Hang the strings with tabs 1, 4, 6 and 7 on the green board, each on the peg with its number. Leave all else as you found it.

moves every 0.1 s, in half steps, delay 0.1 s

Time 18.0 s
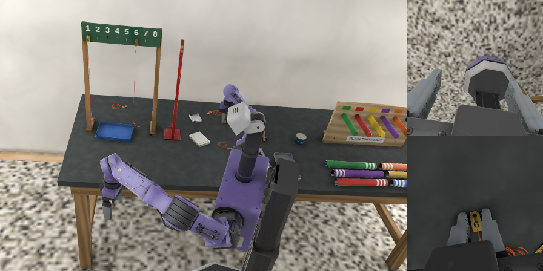C537 R580851756500600500400500502016e604794676 L451799518500600500524500597094e513734461

R500502500500500500495
hold
R500502500500500500496
hold
R499490498
R499468498503500501500
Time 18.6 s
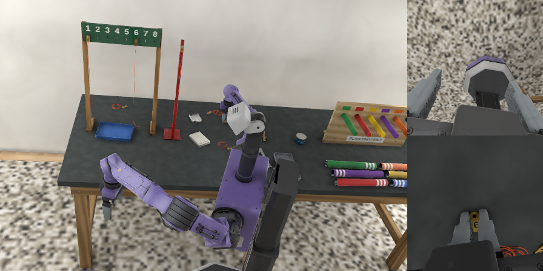C537 R580851756500600500400500502014e604794676 L451799518500600500524500597094e513734461

R499440496506502500500
R500420496510504498500
R500406494515512499500
R498396494522526500500
R496390495527538505500
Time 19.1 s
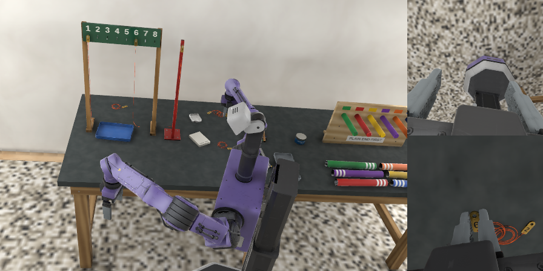C537 R579836756500600507400499506013e608796675 L451799518500600500524500597094e513734461

R496388495531548508500
R494390496532552511500
R493390494533554513500e509506496
R493390494532552516500
R493390494531552520500
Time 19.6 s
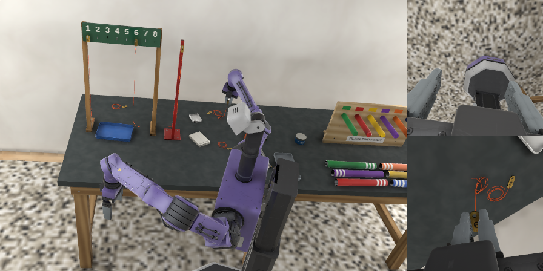C537 R578815755500596528408489537013e614798672 L451799518500600500524500597094e513734461

R494390496532550522500
R492390495533550526500
R492388495534548528500
R492388495533546530500
R493388494532544533500
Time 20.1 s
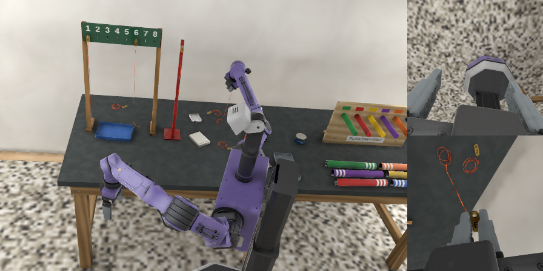C537 R577788753499584554435458564014e614797672 L451799518500600500524500597094e513734461

R493388494531542535500
R493388494532540539500 L500490504502502506500
R493388492533540541500 L501470513504506516500
R493388492532538544500 L500450523507508525500
R495386491532534546500 L501434530509510531500
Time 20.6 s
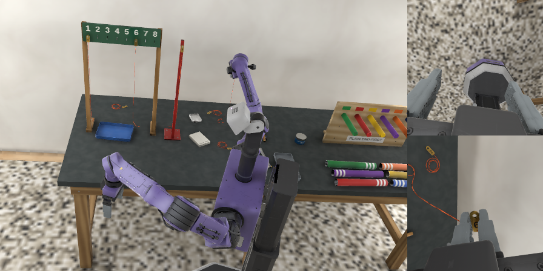C537 R575763752497568573473429565014e611793674 L451796519495600501526500597094e514733461

R494388489530530546500 L501430532510512533500
R488390485531528548500 L499428532511512534500e529492476
R482394475528524551500 L499428532511512534500e518506468
R475398462527518554500 L500426534513512534500e505520462
R468406448525512555500 L500426534513512534500e496528461
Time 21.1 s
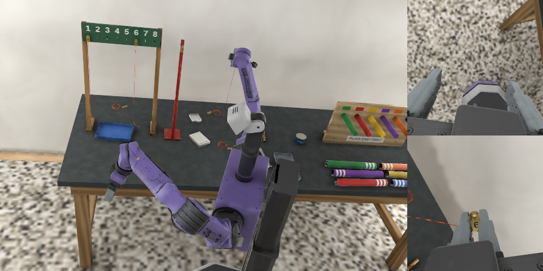C537 R573741749494550586511415551014e606788676 L451782525473596509533500594094e520731456

R461414436521506554500 L502426533513514536500e490530463
R451424420517500556500 L502426533515512535500e488530468
R441434407510494556500 L502424533515512535500e495522474
R434446394507488553500 L502424533516512532500e502514482
R429458386502482551500 L503422535516512532500e499512485
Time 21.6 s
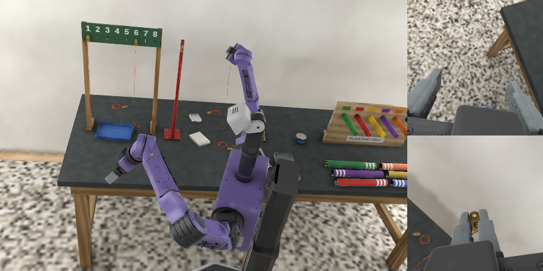C537 R563721732478530593552423537014e603784677 L452764534449583524543500590094e519736449

R427468380499480548500 L503422535516514532500e495514487
R424472379494478547500 L503422535519512533500e495514487
R423474377491476544500 L502424533519512533500
R423474377489474545500 L504422533521512533500
R425474375488474543500 L507422536520514531500
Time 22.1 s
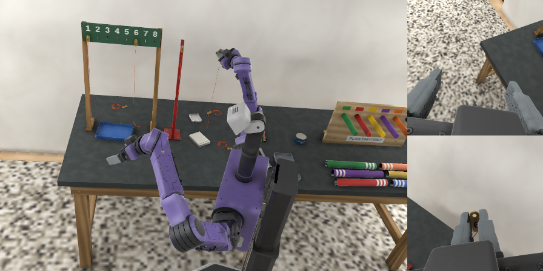C537 R546714706456519588570447547014e601780677 L452747541434564539551500586094e519739446

R425474376487472544500 L507420536520514531500
R425472375484472542500 L507420536520512531500
R425472375481470541500 L505420535520512531500e497504499
R428474378481472539500 L506422534522512530500
R432476382480472538500 L506422534524514529500
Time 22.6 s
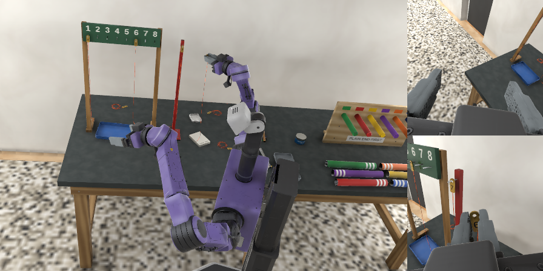C537 R530708679434510575572477566014e595772677 L454729549426540554559500581094e520738446

R441478400480476531500 L508426531523512528500
R456484423483480523500 L508436527520510525500
R471490451490486514500 L507454519513508517500
R484496476497492508500 L504474511508504510500
hold
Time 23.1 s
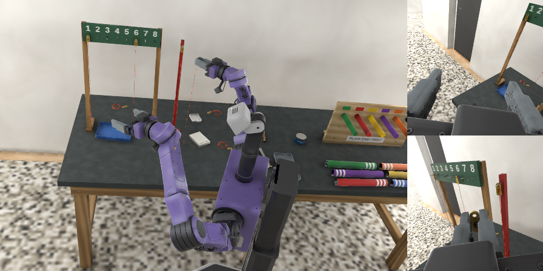C537 R520704661423504564564499577014e589764676 L455716555425519563565500576094e519738446

hold
hold
hold
hold
hold
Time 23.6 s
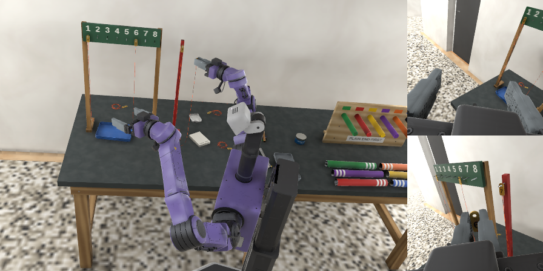C537 R519704660422503563563500578014e589764676 L455715555425517564565500576094e519738446

hold
hold
hold
hold
hold
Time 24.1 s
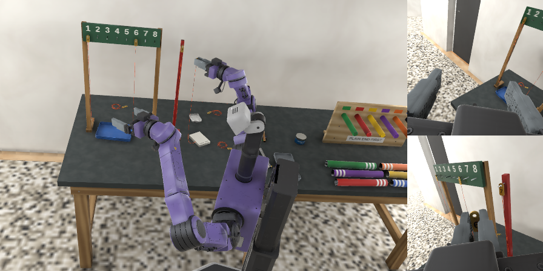C537 R519704660422503563563500578014e589764676 L455715555425517564565500576094e519738446

hold
hold
hold
hold
hold
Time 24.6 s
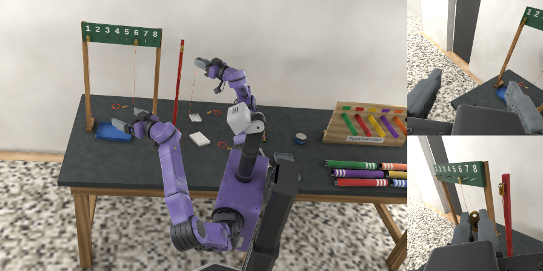C537 R519704660422503563563500578014e589764676 L455715555425517564565500576094e519738446

hold
hold
hold
hold
hold
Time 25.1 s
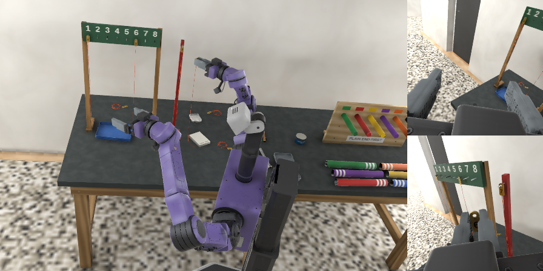C537 R519704660422503563563500578014e589764676 L455715555425517564565500576094e519738446

hold
hold
hold
hold
hold
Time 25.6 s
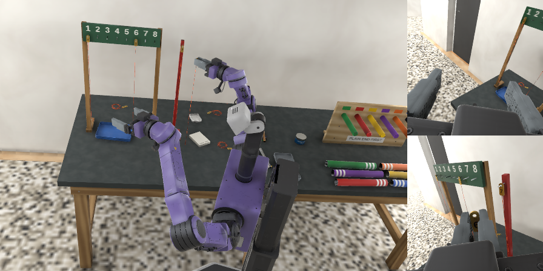C537 R519704660422503563563500578014e589764676 L455715555425517564565500576094e519738446

hold
hold
hold
hold
hold
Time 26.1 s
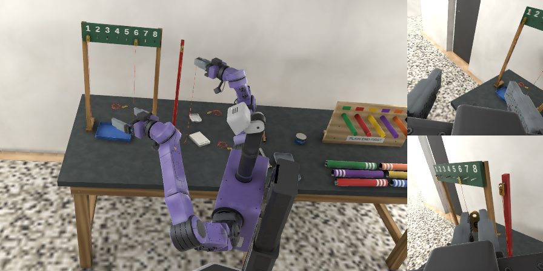C537 R519704660422503563563500578014e589764676 L455715555425517564565500576094e519738446

hold
hold
hold
hold
hold
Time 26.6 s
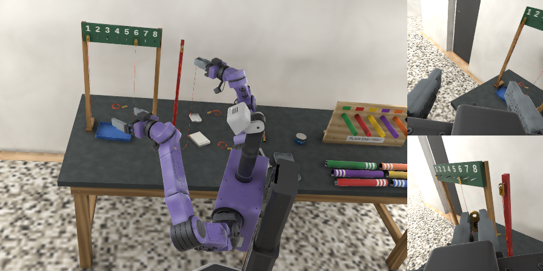C537 R519704660422503563563500578013e589764676 L455715555425517564565500576094e519738446

hold
hold
hold
hold
hold
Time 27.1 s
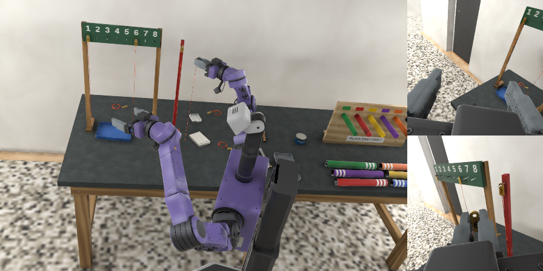C537 R519704660422503563563500578013e589764676 L455715555425517564565500576094e519738446

hold
hold
hold
hold
hold
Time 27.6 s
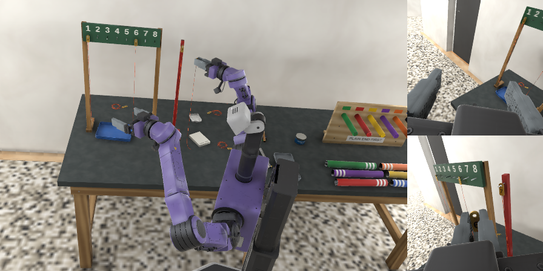C537 R519704660422503563563500578013e589764676 L455715555425517564565500576094e519738446

hold
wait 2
B500500502
B500500510
B500500526
L499500496 B500500545
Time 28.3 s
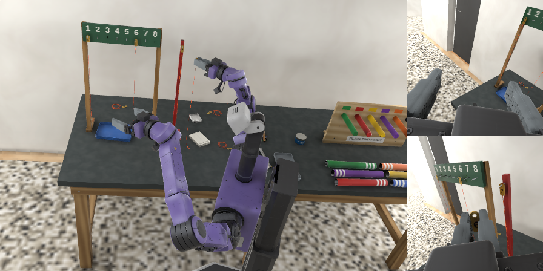C537 R519704660422503562562500578013e588764676 L455715555425517564565500576094e520738446

R498500494 L500500494 B500500560
R496498495500500500500 L499500492 B500500569
B500500572
R500498500 B500500569
B500500561
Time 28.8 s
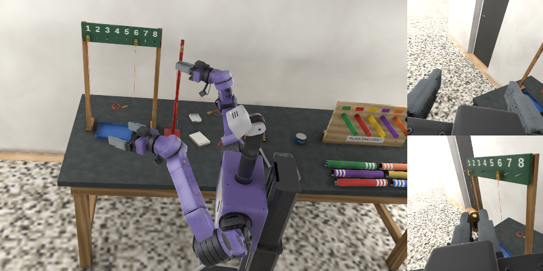C537 R496704643411503545545500589013e561764673 L455715527414517547548500588094e541739434

L501500502 B500500548
B500500531
B501500513
R504502505 L500500506 B506500502
R502502506 B515500499
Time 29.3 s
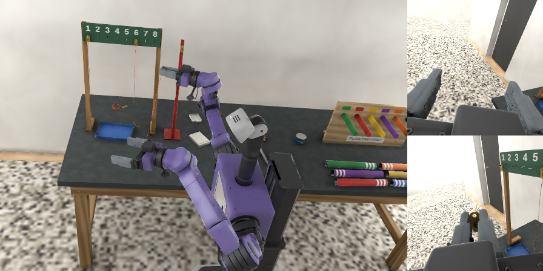C537 R482704628405503531531500595013e542764668 L459715507408517534535500594094e557739428

B527500499
B538500500
B548500500
B556500501
B562500501
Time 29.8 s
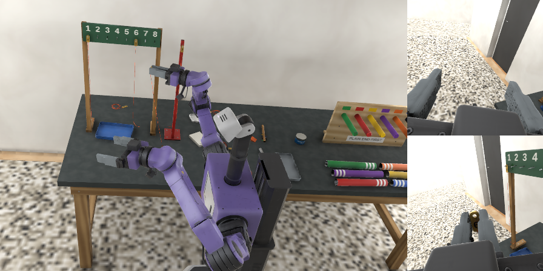C537 R469704627405503531531500595013e529764666 L445715507408517534535500594094e543738427

B567500500
R497500499 B571500500
B574500500
B574500501
B572500500
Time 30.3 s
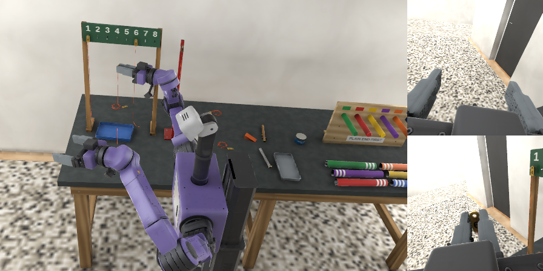C537 R439704624405503531531500595013e495764662 L415715503408517534535500594094e509738423

B568500500
B562500500
B555500501
B547500500
B538500500
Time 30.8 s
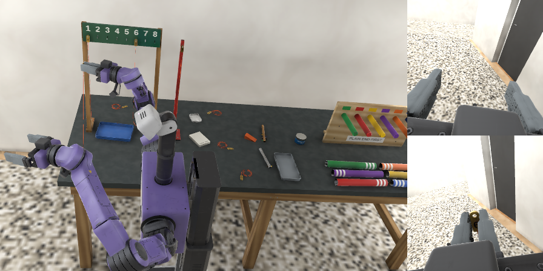C537 R401704619405504531531500595013e462764658 L378715499408517534535500594094e477738419

B528500500
B516500500
B506500499
B500500494
B499500486
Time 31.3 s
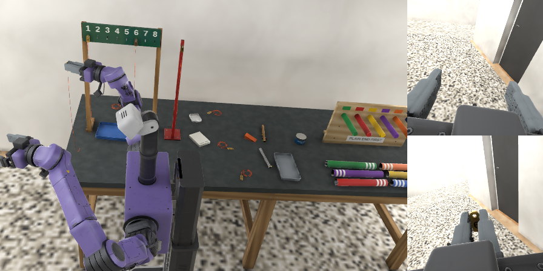C537 R388704618405504531531500595013e449764657 L365716497408518534535500594094e464738418

B500500477
R497502503 L494502502 B500500468
B500500460
B500500452
B500500446
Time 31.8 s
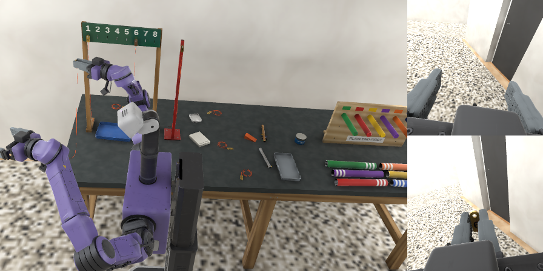C537 R397704627408504539539500592013e461764660 L363715508411517542542500591094e455738421

R503498501 L503498501 B500500439
L501500502 B500500433
B500500427
R503500501 B500500423
L501500502500502500500 B500500418
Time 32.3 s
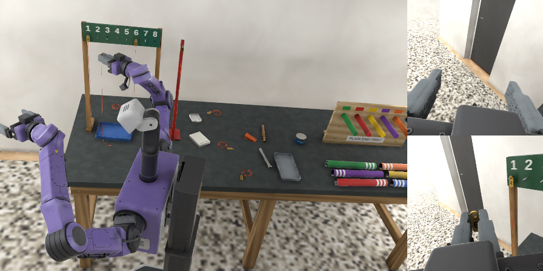C537 R420704646419503558558500581013e489764665 L361715537422517560561500579094e432738432

R502500499500502500500 B500500415
R502500499 B500500412
B500500411
B500500410
L502498499 B500500410
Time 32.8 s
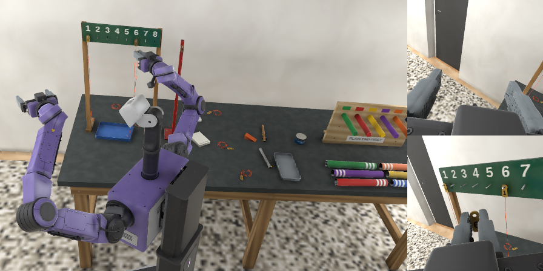C537 R457704662440503580580500560013e528764660 L369715577444517581582500557094e405738455

B500500410
B500500412
B500500415
B500500418
B500500422
